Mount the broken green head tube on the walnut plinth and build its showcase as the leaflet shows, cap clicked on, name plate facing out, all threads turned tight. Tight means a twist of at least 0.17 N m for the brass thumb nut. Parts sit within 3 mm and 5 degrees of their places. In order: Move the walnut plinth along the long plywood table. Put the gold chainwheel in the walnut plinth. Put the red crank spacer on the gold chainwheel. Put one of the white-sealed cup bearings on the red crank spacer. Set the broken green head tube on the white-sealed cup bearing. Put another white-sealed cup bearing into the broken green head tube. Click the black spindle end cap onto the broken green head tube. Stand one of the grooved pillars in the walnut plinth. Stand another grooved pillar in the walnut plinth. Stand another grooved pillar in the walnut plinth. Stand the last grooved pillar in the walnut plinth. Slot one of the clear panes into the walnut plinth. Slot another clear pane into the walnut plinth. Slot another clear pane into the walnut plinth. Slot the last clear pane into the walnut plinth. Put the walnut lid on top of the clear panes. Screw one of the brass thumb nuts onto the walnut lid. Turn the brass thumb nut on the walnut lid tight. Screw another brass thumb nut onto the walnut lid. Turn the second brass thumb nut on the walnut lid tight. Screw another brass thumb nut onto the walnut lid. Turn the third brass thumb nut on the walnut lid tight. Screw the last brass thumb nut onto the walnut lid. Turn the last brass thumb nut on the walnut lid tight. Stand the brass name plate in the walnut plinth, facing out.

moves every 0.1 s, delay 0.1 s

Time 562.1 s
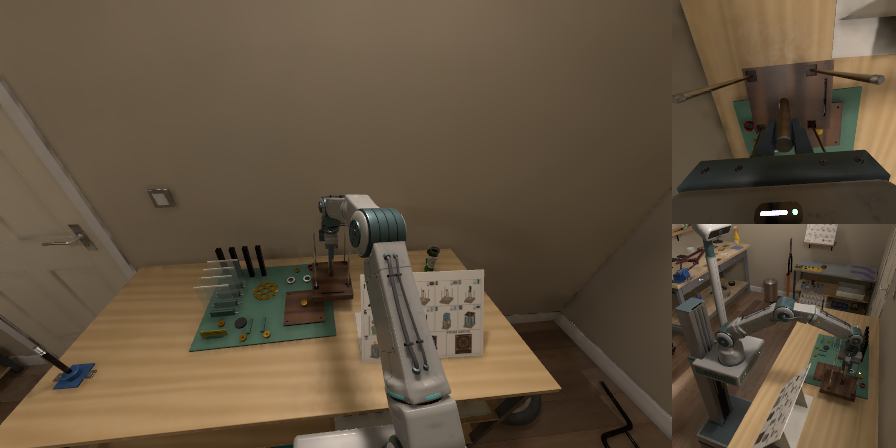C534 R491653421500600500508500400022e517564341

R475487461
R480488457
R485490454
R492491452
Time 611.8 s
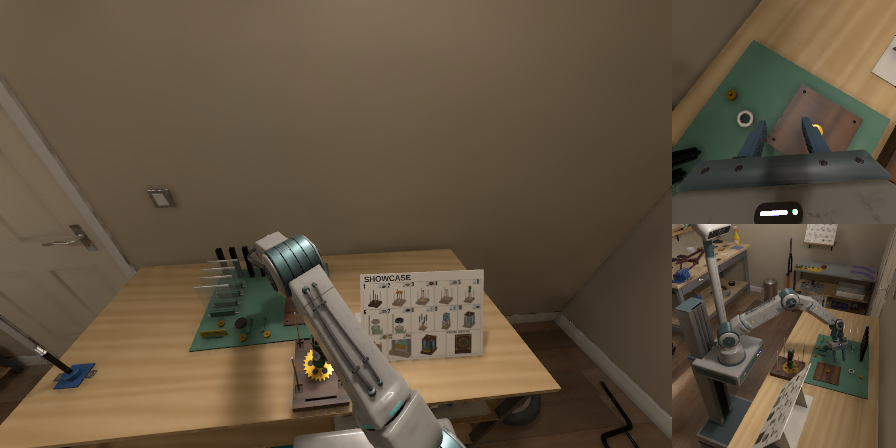C534 R456679419533587537577499436050e478583335

R480525539501479501500
R487518528501486501500
R493510514501492501500
R497505505
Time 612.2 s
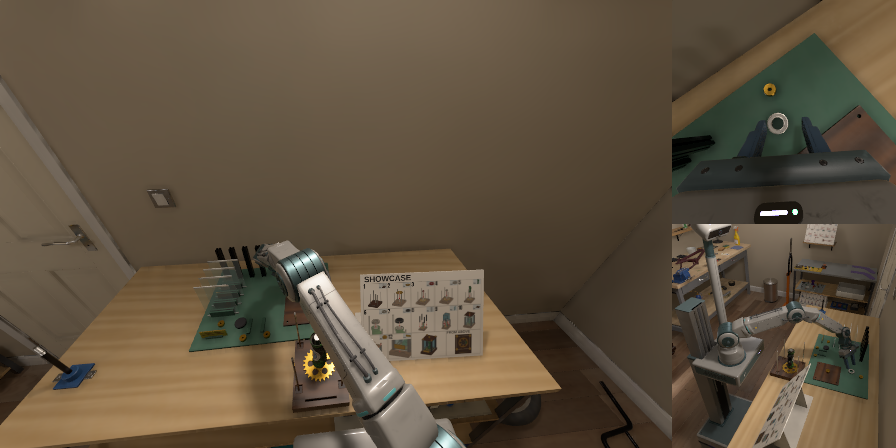C534 R449688433522587545591499458050e479596342

R499502501
hold
hold
hold
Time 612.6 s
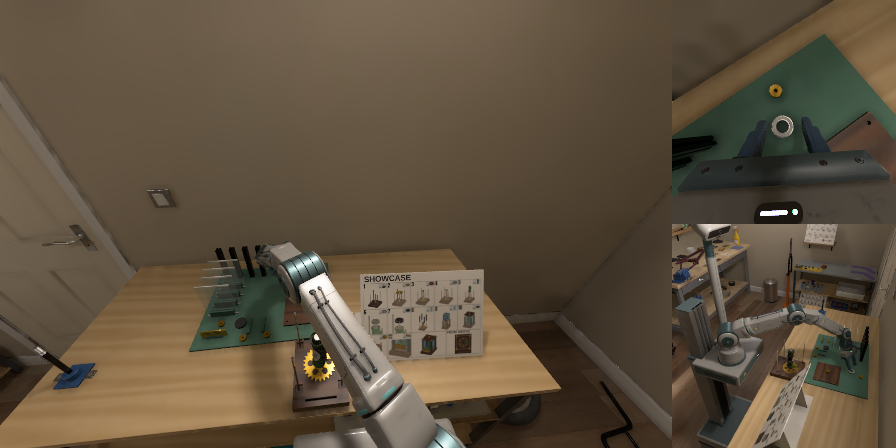C534 R449689434521587546591500459050e479596342

R499515503
R499528505
R499527504
R499512502
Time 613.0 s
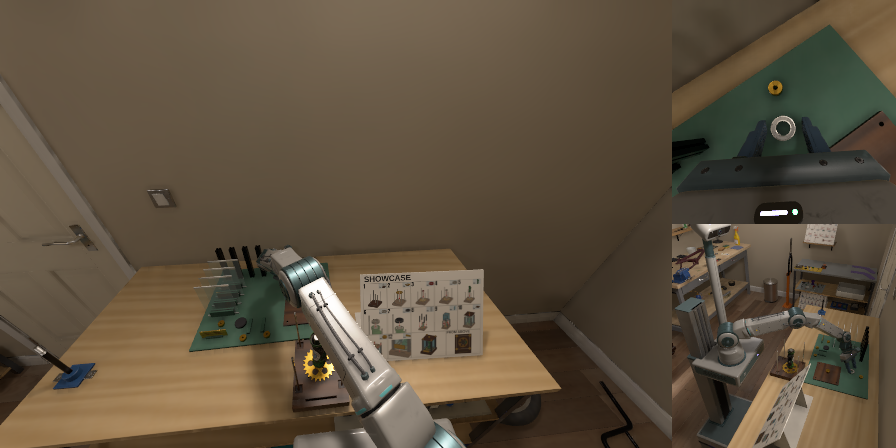C534 R449697435521587545591499459050e479604343

hold
hold
hold
R501500500500500500478
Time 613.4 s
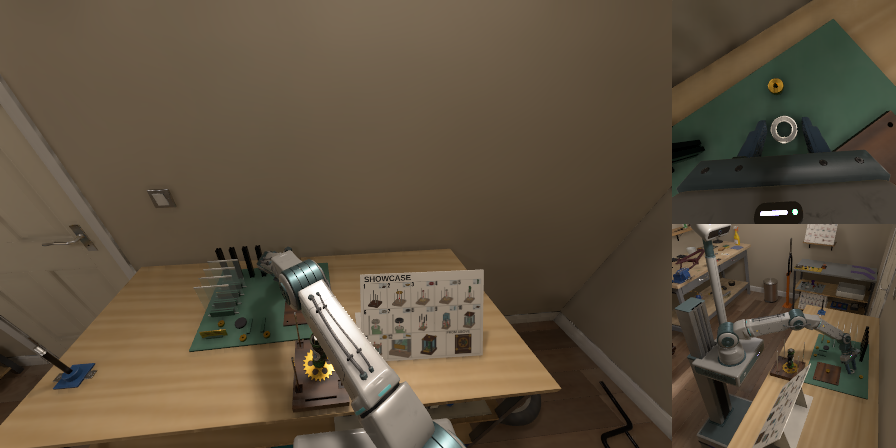C534 R448698435521587546591500459050e478604344

hold
hold
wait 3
R502487496500502500500
R505474489500504500500
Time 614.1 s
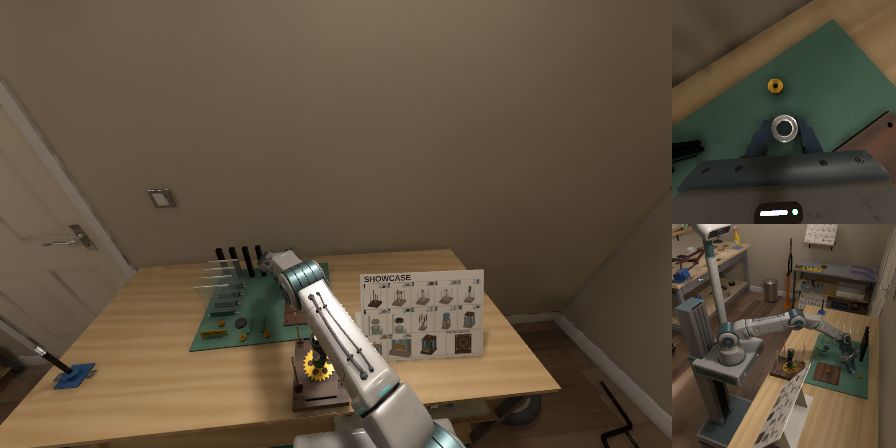C534 R449698435521587545591500459038e478603343

R510464475500508500500
R517465460500512500500
R521467452500515500500e495445469
R523470449499516499500e496451467
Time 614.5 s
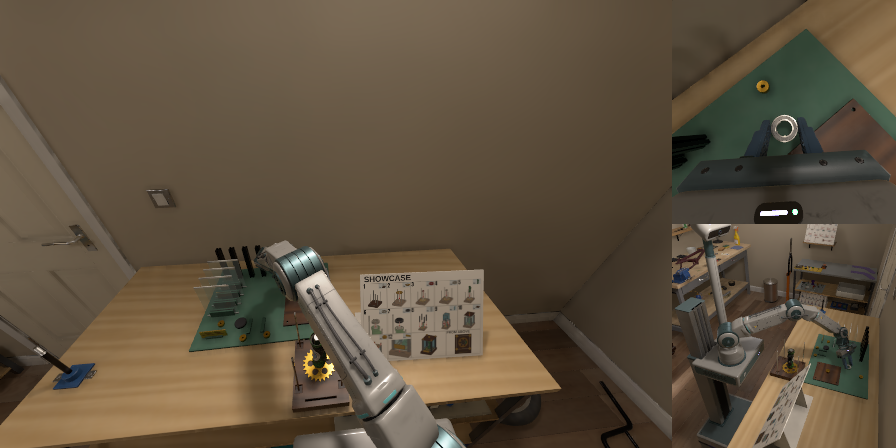C534 R453684423526586543585501447038e477581334

R523472448499517499500
R523473448499518499500
R523474447499519499500
R524474447499520499500
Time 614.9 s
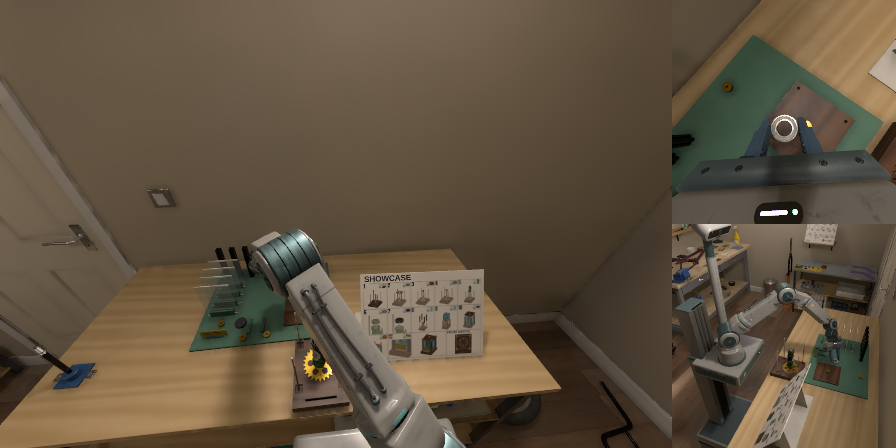C534 R462672402536586535570500429038e478564321

R523474446499520500500
R523473446500519500500
R523473447500519499500
R523474447499519499500
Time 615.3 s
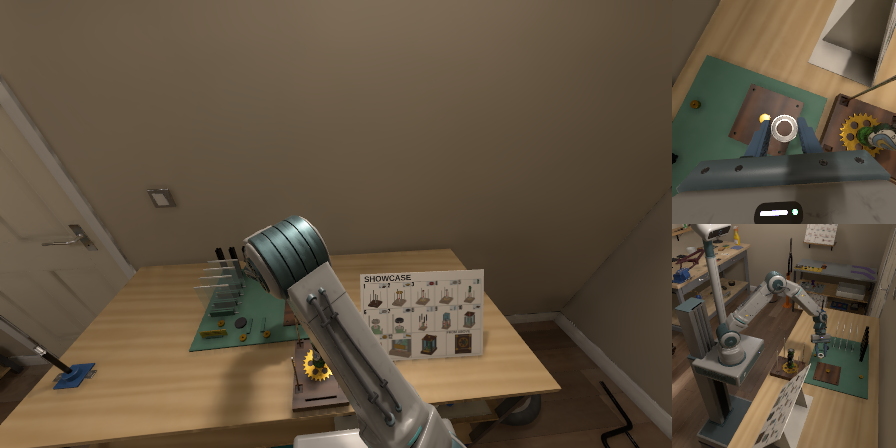C534 R472661379543587525548501412038e483550308

R522474447499518499500
R522474447499518499500
R522474446499517500500
R521475449499515500500e525477469
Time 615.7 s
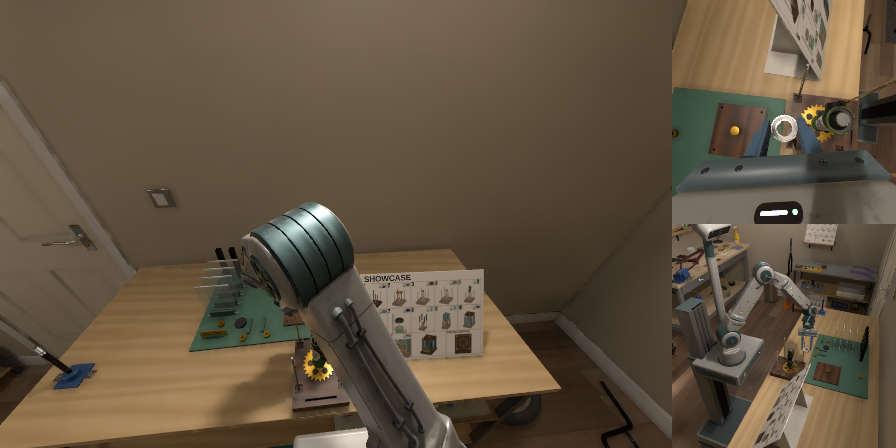C534 R481651358549586513524500403038e492539296

R517479459499511499500
R512485471499507499500
R506494485500504499500
R502500495500502500500
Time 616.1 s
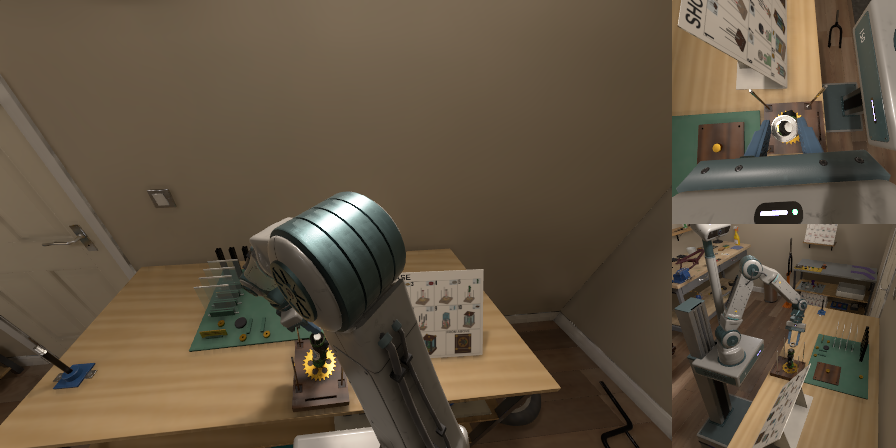C534 R487643342550586505511500401038e500533288

hold
hold
hold
hold
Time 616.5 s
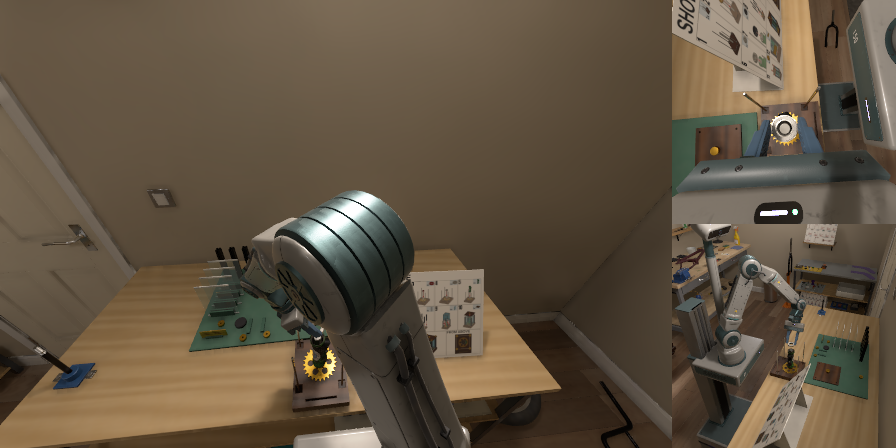C534 R487644341550586505510500400038e499533288

R499514501
R499527501
R499525501
R499514500
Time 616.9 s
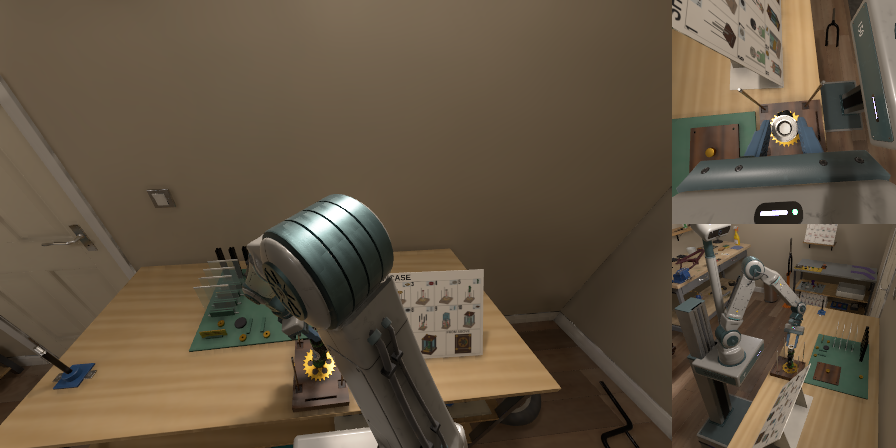C534 R487651342551586505510500400038e495536291

R501507499
R501505500
R500503501
hold
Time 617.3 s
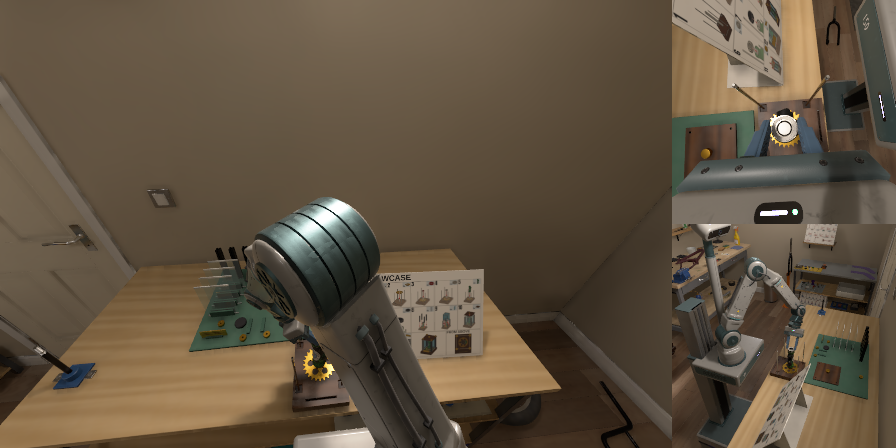C534 R487654342550586505510500400038e493537292

R500500500
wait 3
R500501499
R500502499
R500503500
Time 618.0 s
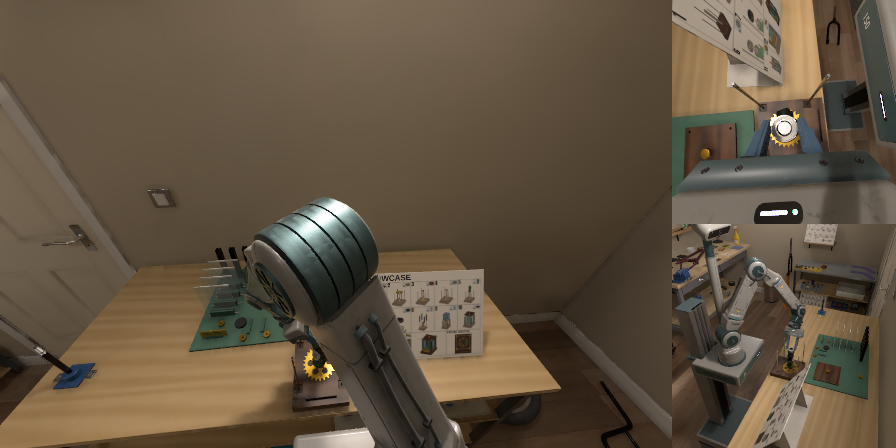C534 R487654342550586505510500400038e493537292

R500504500
R500505500
R500505500
hold
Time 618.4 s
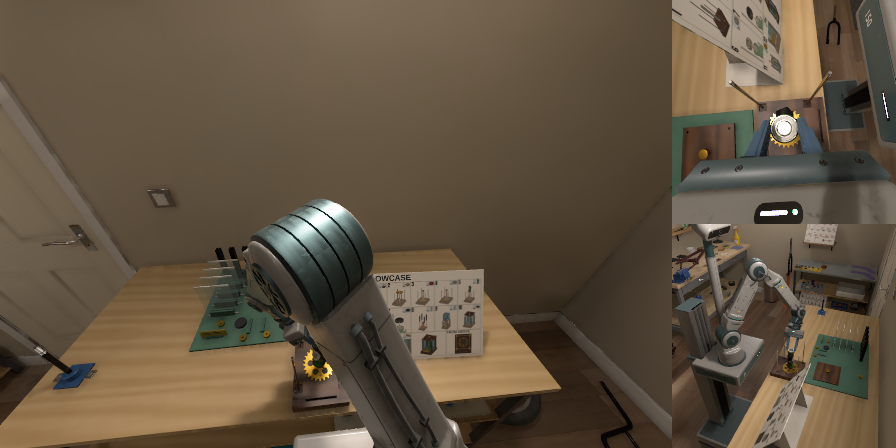C534 R487656342550586505510500400038e491538293

hold
R500501500500500500512
hold
hold
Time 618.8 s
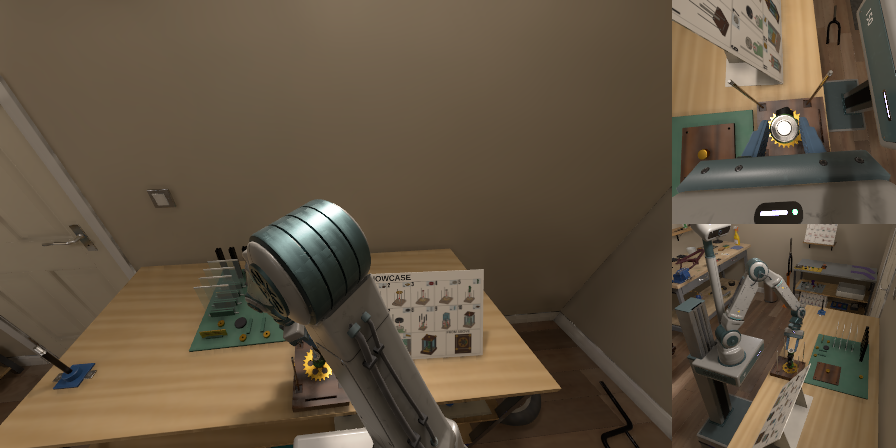C534 R487657342550586505510500400050e491538293

hold
R500498500
R500490500
R498482501500502500500
R488475508500512500500
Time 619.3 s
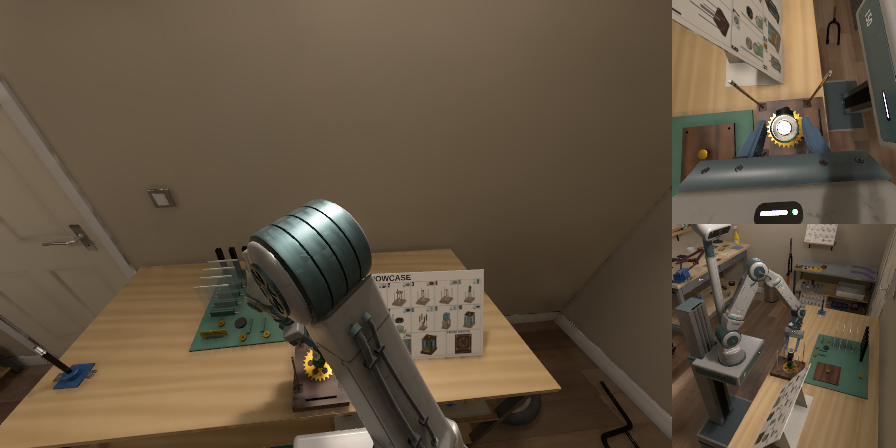C534 R487654342550586505510500400050e493537292

R476475516500524500500
R466483522499532500500
R464493523499535500500
R464499523500535500500
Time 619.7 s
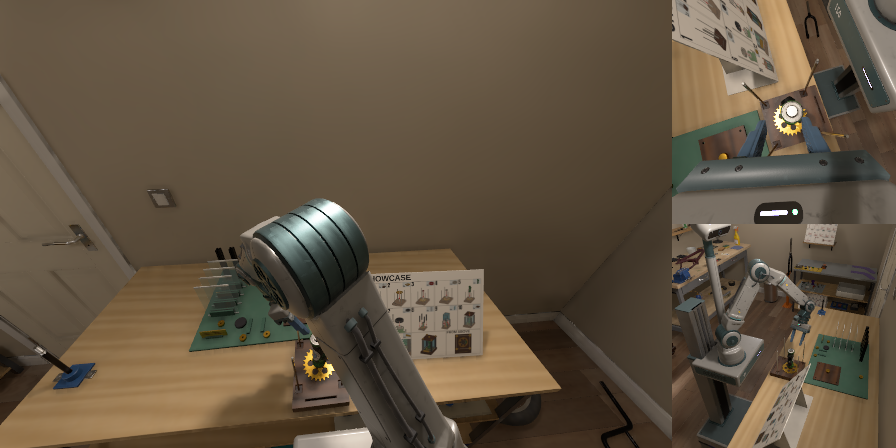C534 R476646348549586487475500403050e487543300

R465502521500535500503
R465506519500535500500
R466510517500535500500e482531526
R466513515500535500500e484530524
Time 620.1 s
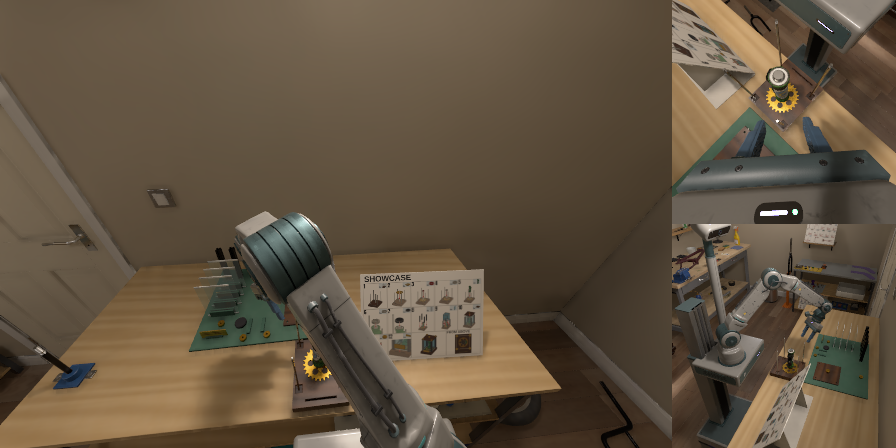C534 R461647357537586465431500427053e479555312

R466516514500536501500e488528523
R467518513500536501500
R468520512500536501500
R468521511500535500500
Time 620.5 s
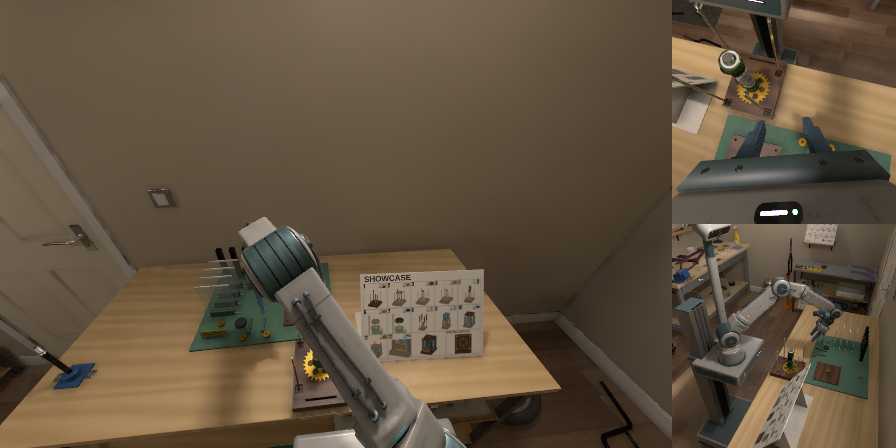C534 R448653363515586452405500470053e475566320

R468523511500535500500
R469524511500536501500
R469525510500536501500
R469526510500536500500
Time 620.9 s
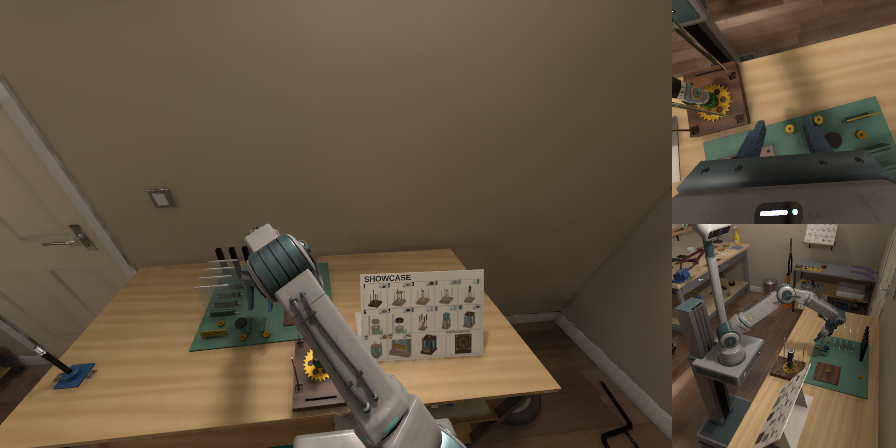C534 R434663367490586451402500520053e474573325

R469529510501536500500
R468530510501536500500e490510497
R468531510500536500500e489511496
R467533511500536500500e487514496
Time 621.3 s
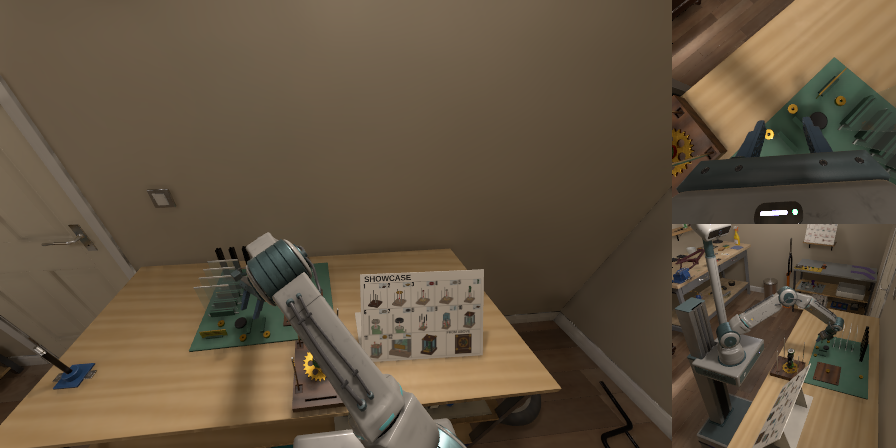C534 R421674372468586462424501565053e470578325

R468534513501534500500
R474530510501528500500
R480522507501520500500
R490513504501511500500
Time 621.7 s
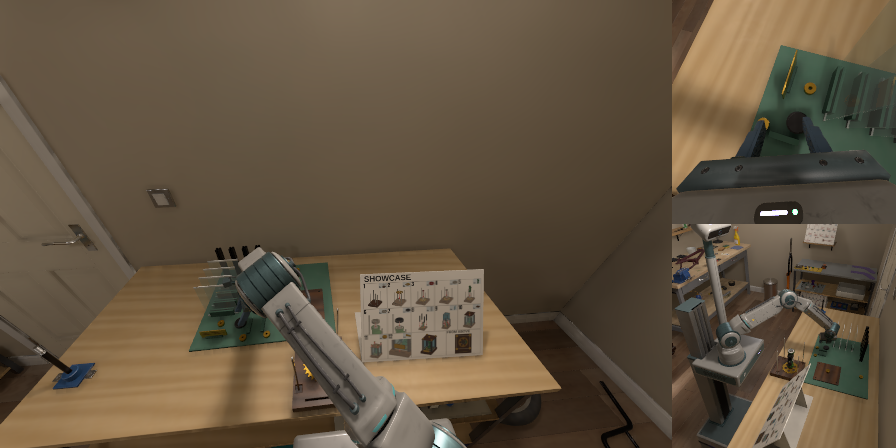C534 R409687376455587479459501591053e465584324

R496507502
hold
hold
hold
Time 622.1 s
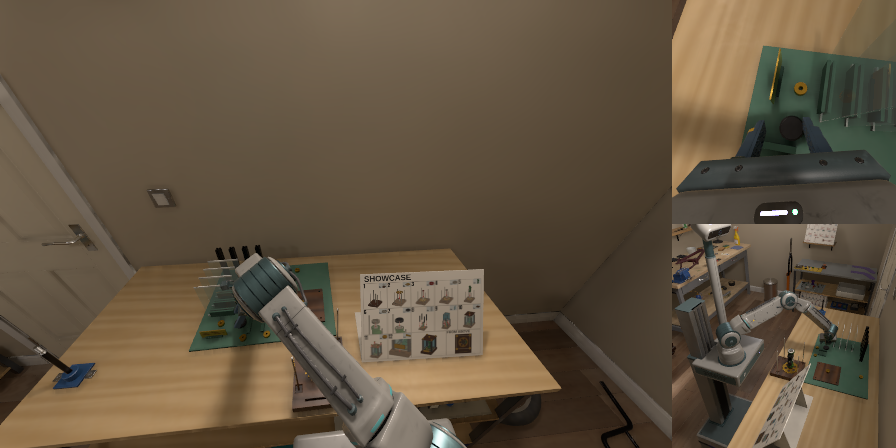C534 R407690377453587482465500594053e465585324

R498505504
R496511509
R497518507
R499520503
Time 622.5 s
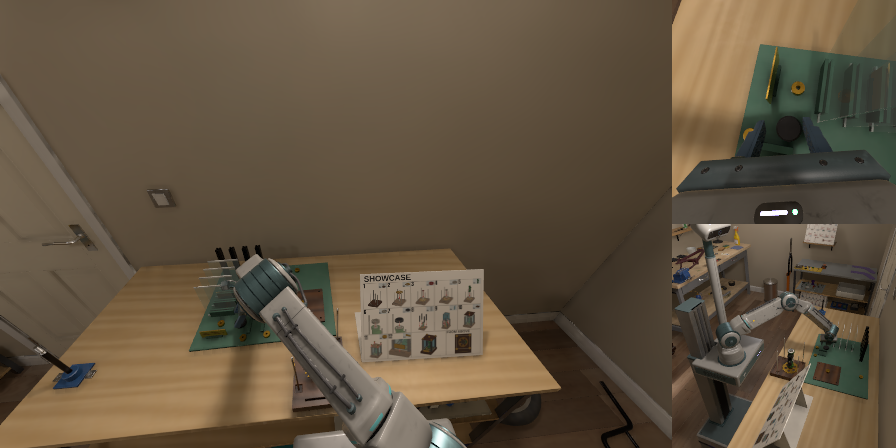C534 R406693379454587482464500593053e464590326

R500516500
R501509500
R501504500
hold
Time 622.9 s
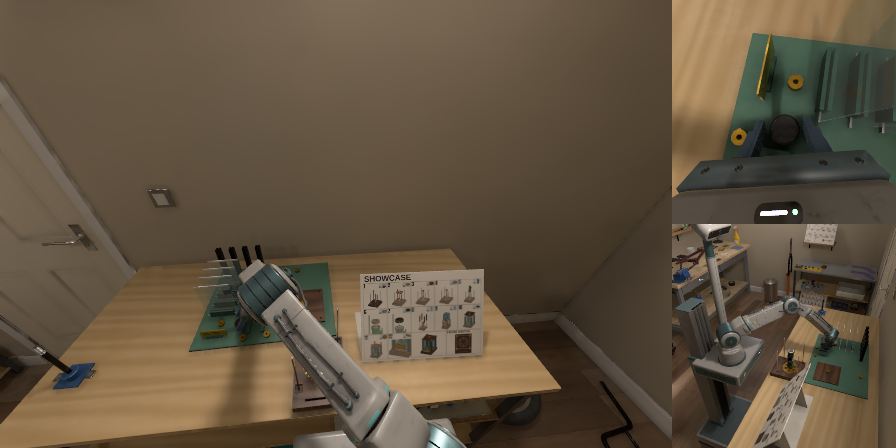C534 R406698379453587482464500593053e464593327

hold
R500499500500500500479
hold
hold
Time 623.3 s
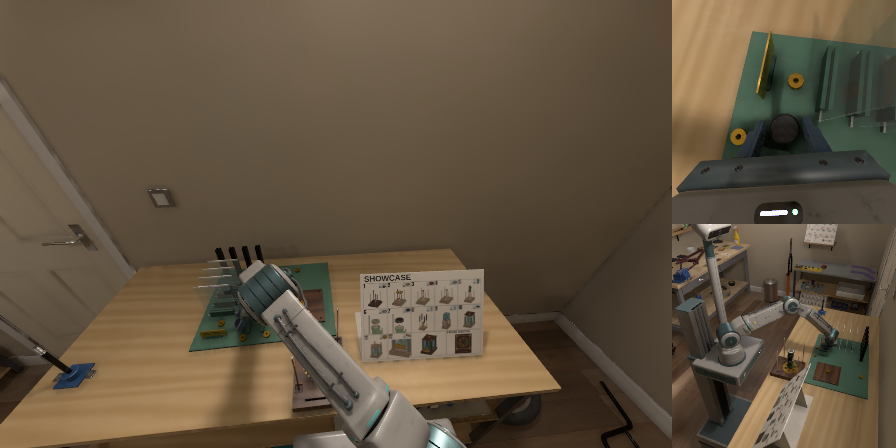C534 R406698380453587482465500593042e464593327

hold
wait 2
R501485499
R504468498500501500500
R511453492500502500500e506459483
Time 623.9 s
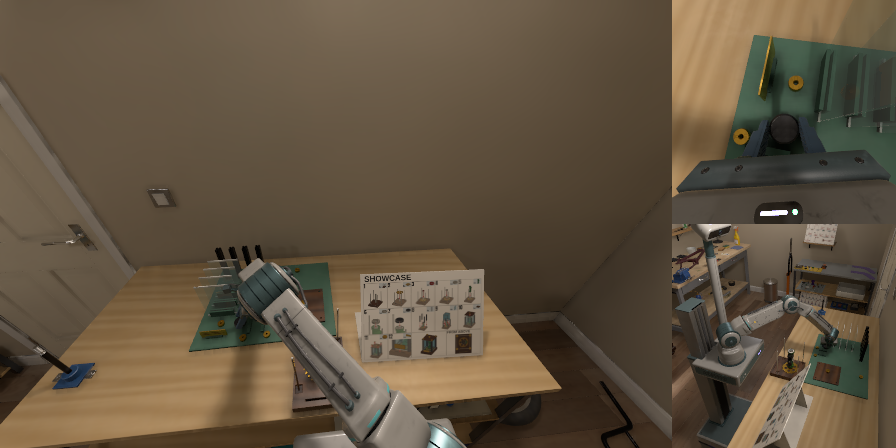C534 R407692379453587483465500594042e465588326

R520448486500503500500e509450478
R526447481500504500500
R531450478500504500500
R534453476500504499500
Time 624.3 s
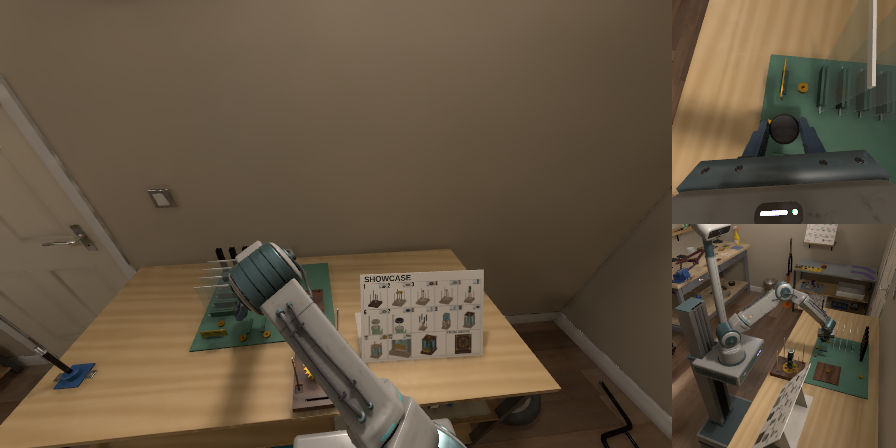C534 R416671372452586486470499596042e471566316

R535454475499504499500
R537456474499504499500
R540458474500504499500
R544462474500504500500
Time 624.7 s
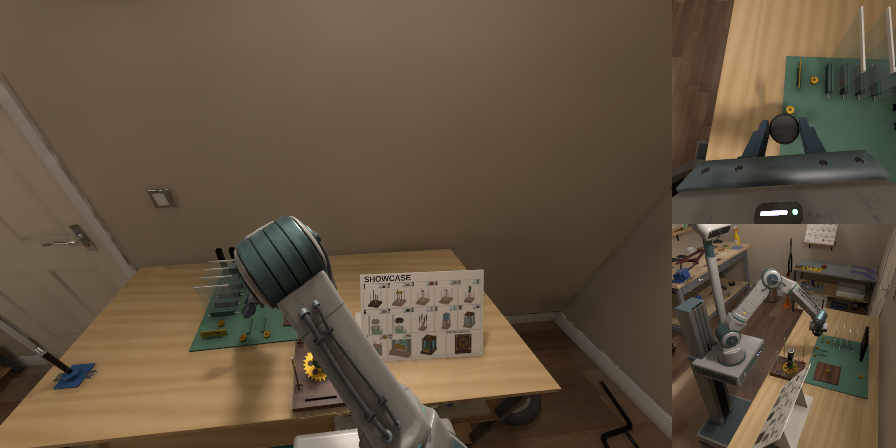C534 R432653362452587489477499597042e484547303

R547466475499504500500e538466469
R551473476499504499500
R554479477499504499500
R557486478500504499500
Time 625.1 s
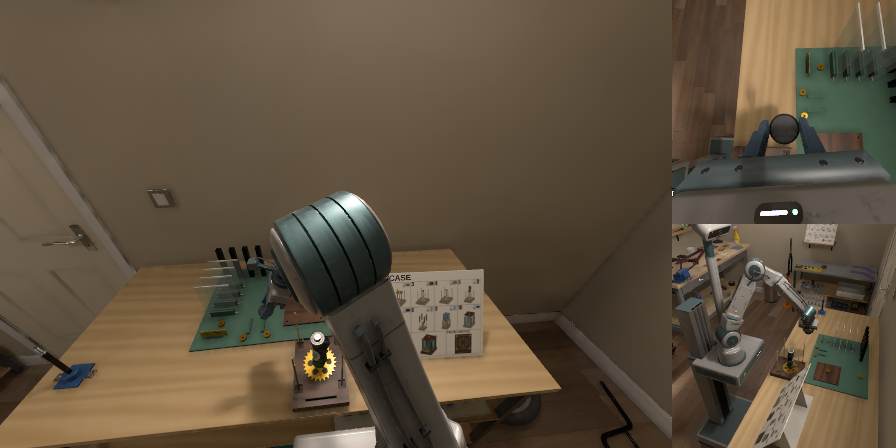C534 R452641351451587492483499598042e501533291

R560493481500504499500
R560501482500504499500
R558506483500504499500
R545511487
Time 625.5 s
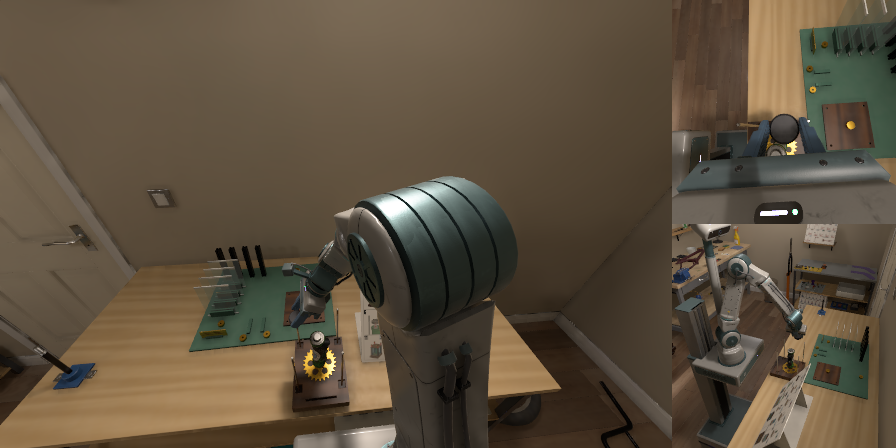C534 R476640343451587495489499599042e518528284

R529514492499501500500
R513513497499501499500
R504507500
R501502500
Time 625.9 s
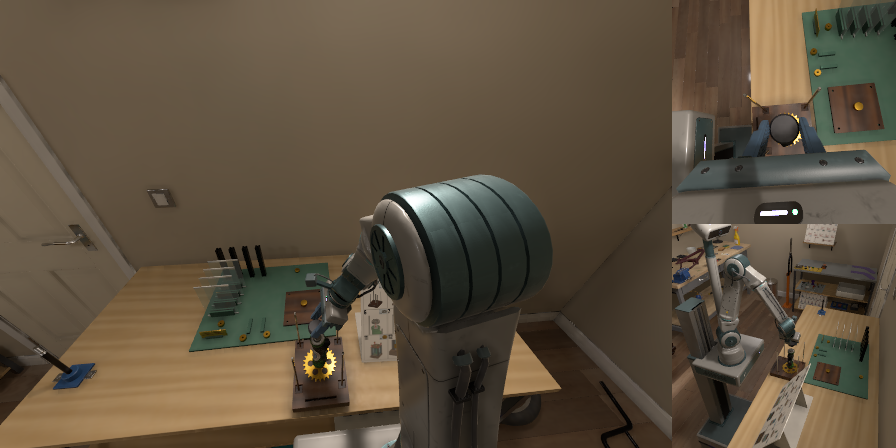C534 R484644341451587495490500600042e518528285

hold
hold
hold
R501515500
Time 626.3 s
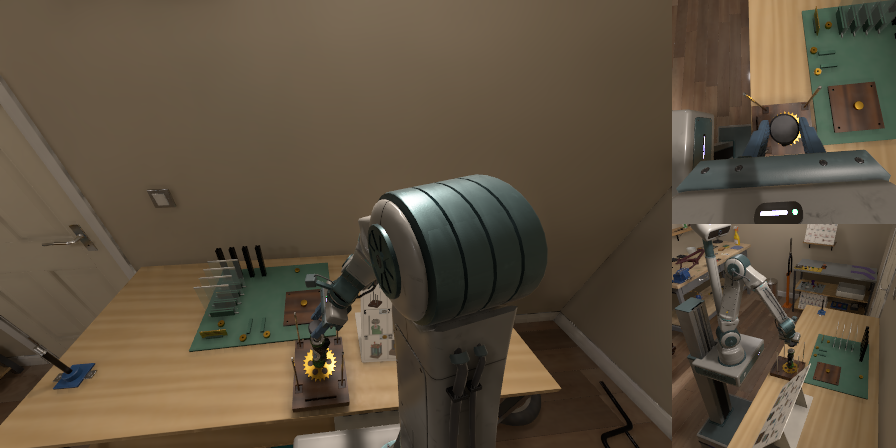C534 R484645341451587495490500600042e518528285

R502528500
R501527500
R500515500e487506511
R501507499e491504505
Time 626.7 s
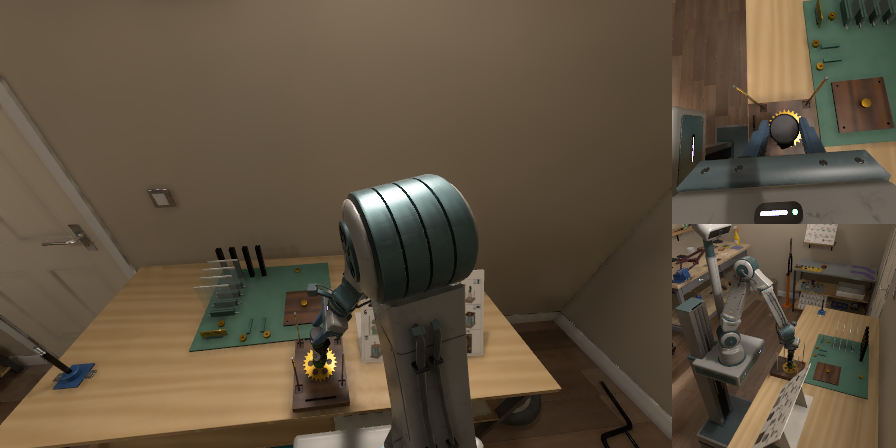C534 R484654341451587495490500600042e511531292

R500507500
R500508500
R501509500
R501508500
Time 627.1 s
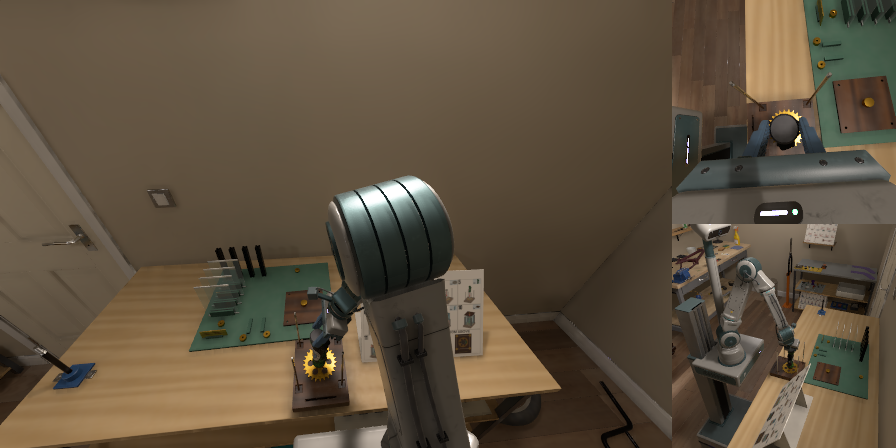C534 R484656341450587495490500599042e509532295

hold
hold
R501502500
R501498500
R501497500
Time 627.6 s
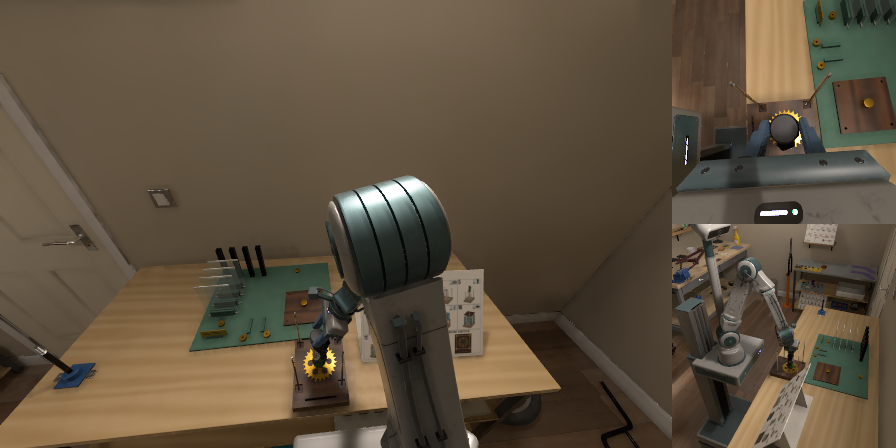C534 R484656341450587495490500600042e510532294

hold
hold
R501497500500500500512
hold
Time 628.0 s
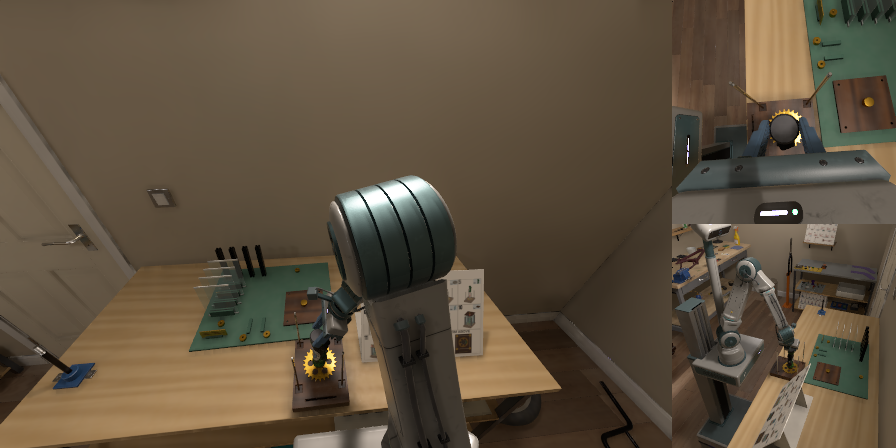C534 R484656341451587496490500600047e510531294

hold
hold
R500498500
R500489500
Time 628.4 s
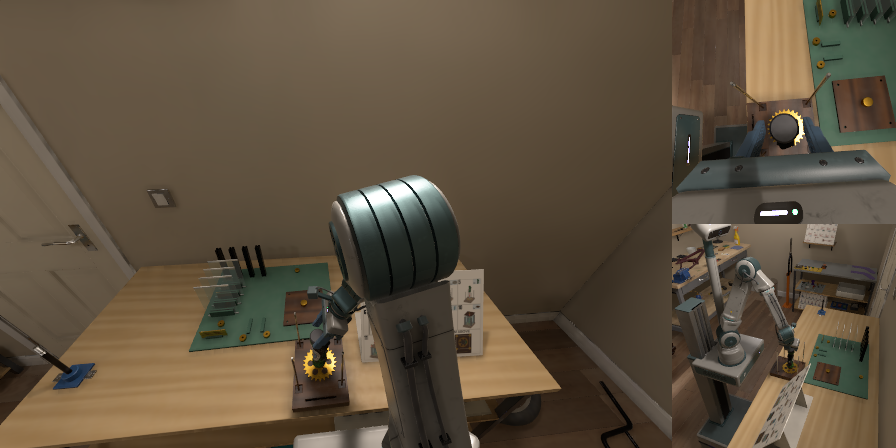C534 R484655341451587495490500600054e510531293

R500478500
R500470500
R499470500
R499481501
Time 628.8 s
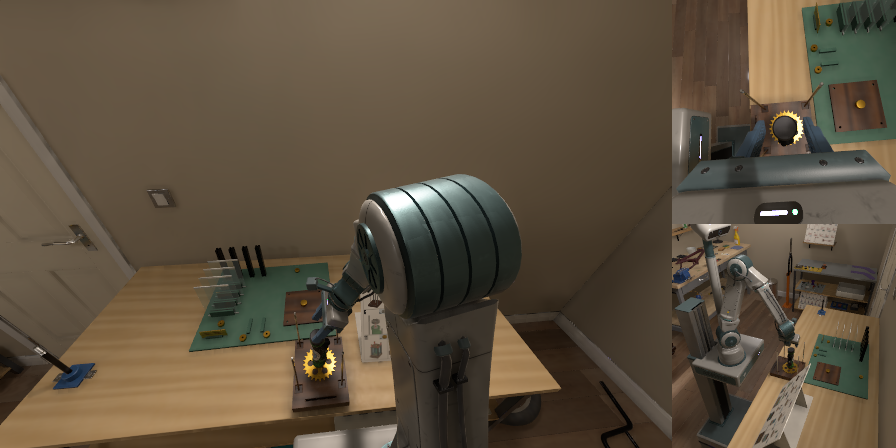C534 R484644341451587496490499600054e518528285

hold
hold
hold
hold
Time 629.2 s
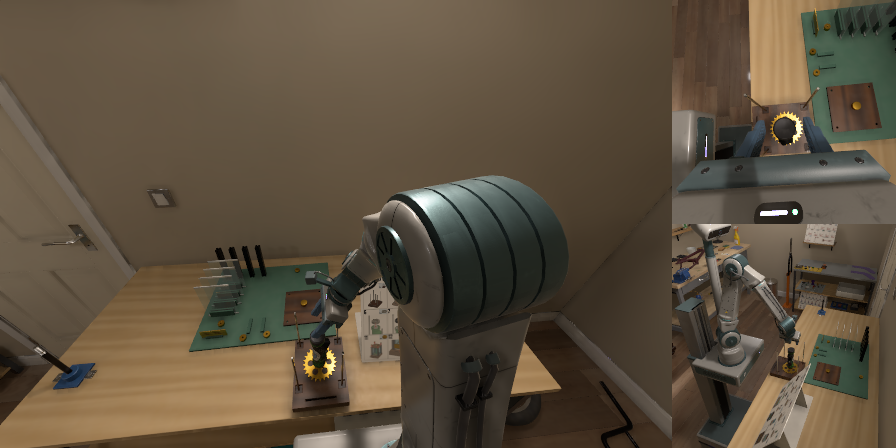C534 R484642341451587496490500600054e520527284

hold
B497500501
B489500506
B477500514
B465499523
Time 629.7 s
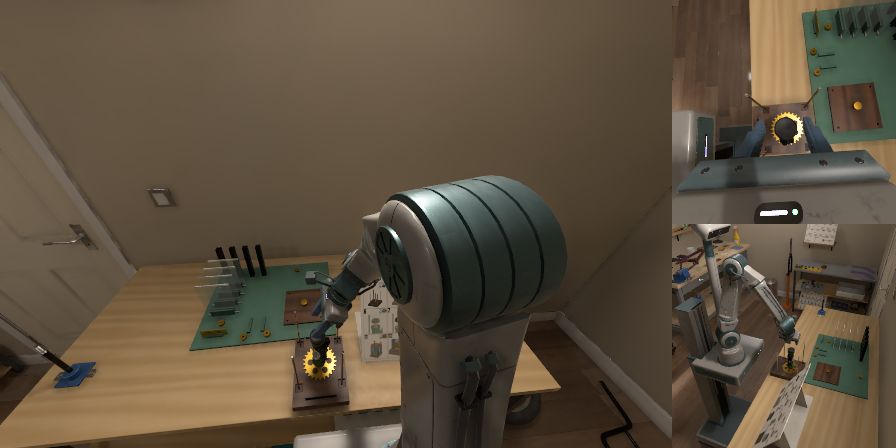C534 R484643341451587495490500600054e519527281

B454499530
B445498534
R500499499 B438498537
B434497540
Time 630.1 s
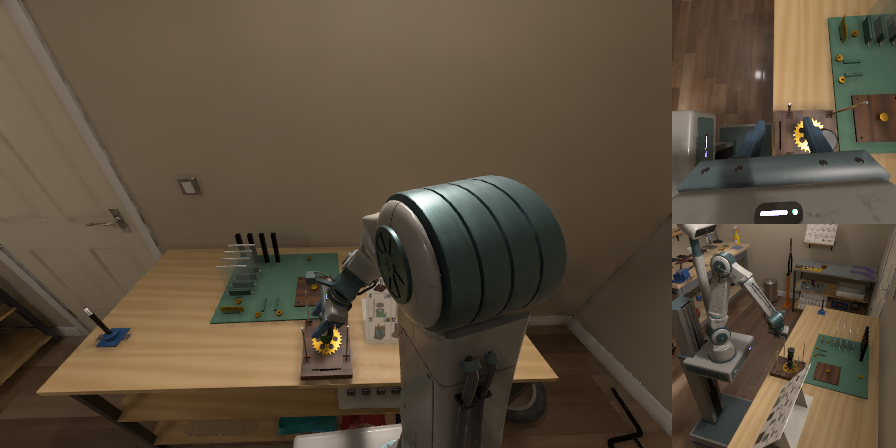C534 R484643341451587495490500600054e519527280

B432497540
B432497539
B436498536
B442498534
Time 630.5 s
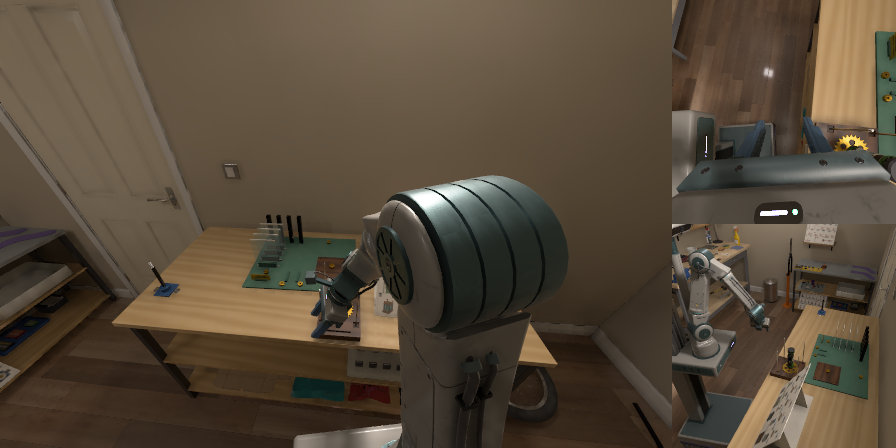C534 R484642341451587496490500600054e520527281

B449498530
B459499524
B470499516
R501501502 B483500509
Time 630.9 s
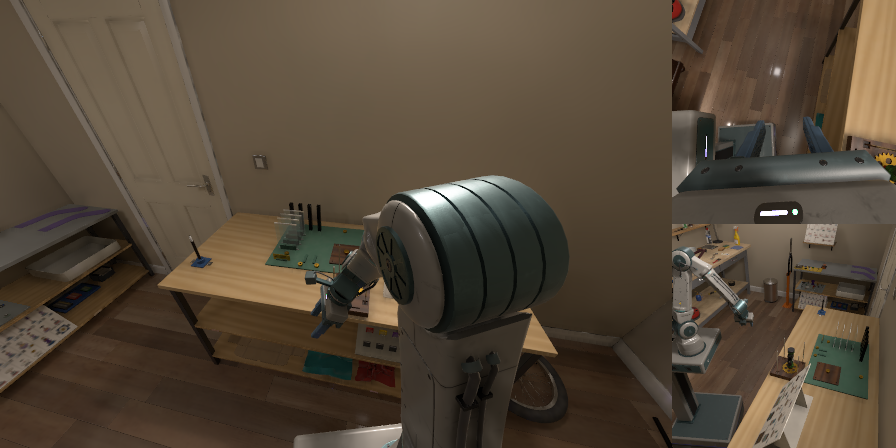C533 R484642342451587496490499600054e520527283

B494500505
B500500506
B501500516
B500500528
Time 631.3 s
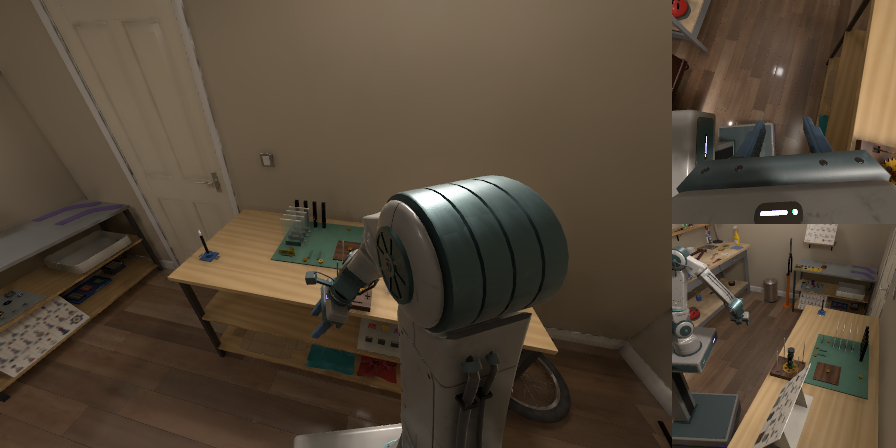C534 R484643341451587496490500600054e519527283

B500500540
B500500549
R499500500 B500500557
B500500563
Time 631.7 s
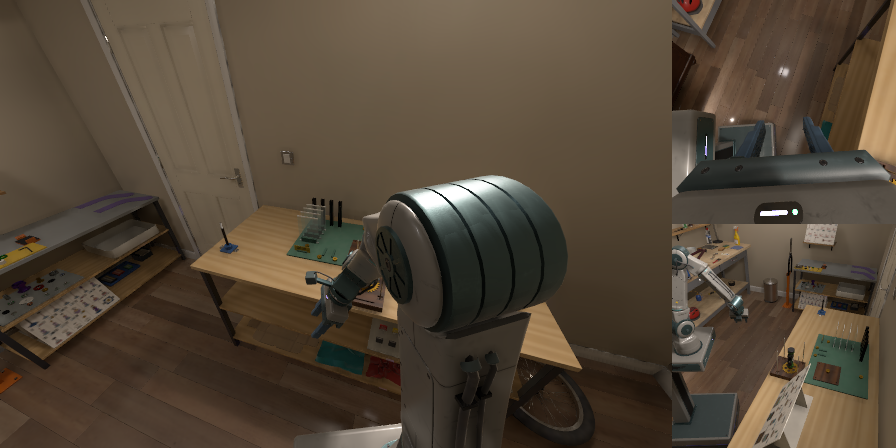C534 R484642341451587496490500600054e519527283

B500500570
B500500576
B500500580
B500500583
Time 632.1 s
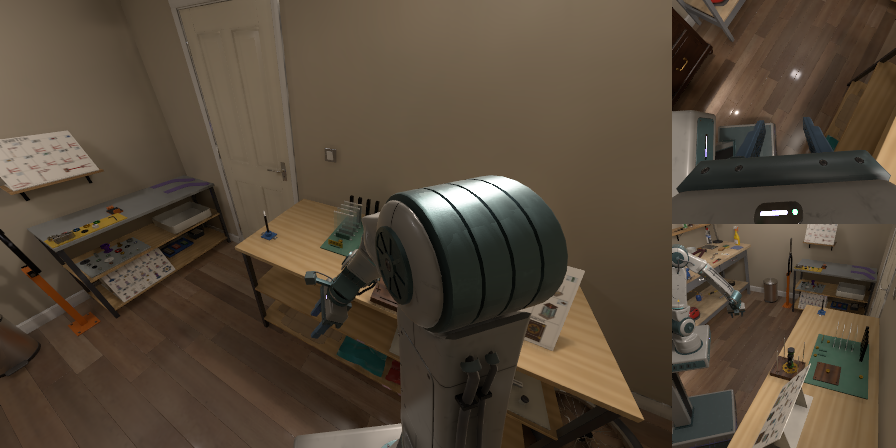C534 R484642341451587495490500600054e519527283

R500500499 B500500585
B500500586
B500500585
B500500583
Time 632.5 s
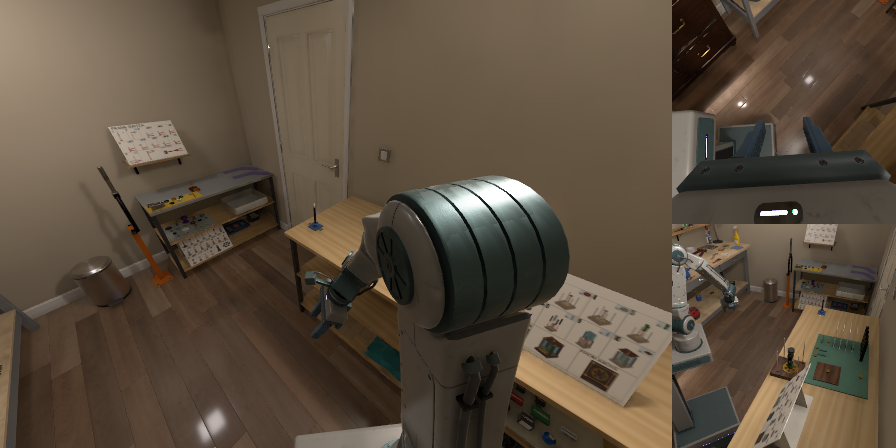C534 R484642341451587496490500600054e519527283

B500500579
B500500574
B500500567
B500500560
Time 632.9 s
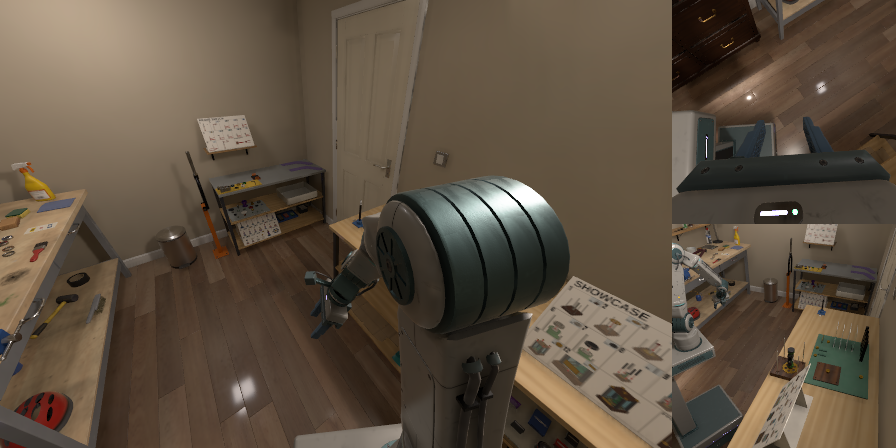C534 R484642341451587496490500600054e519527283

B500500552
R501499501 B500500543
B500500534
B500500524
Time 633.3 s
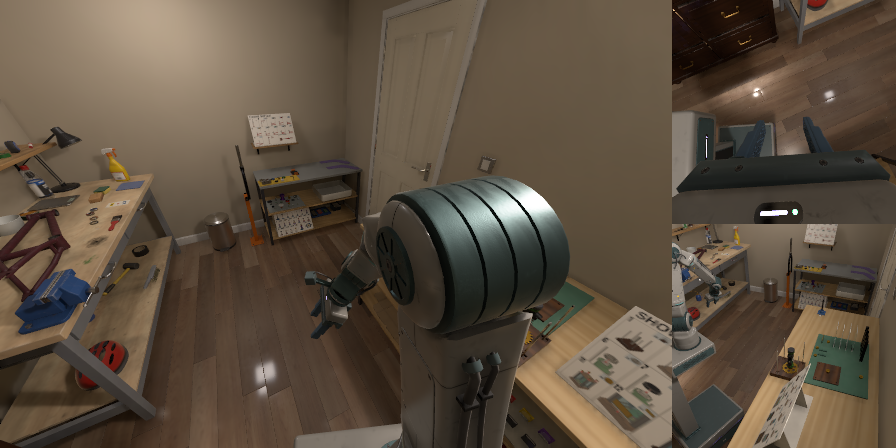C534 R484642341451587496490500600054e520527284

B500500513
R501500500 B502500505
B510500503
B522500507
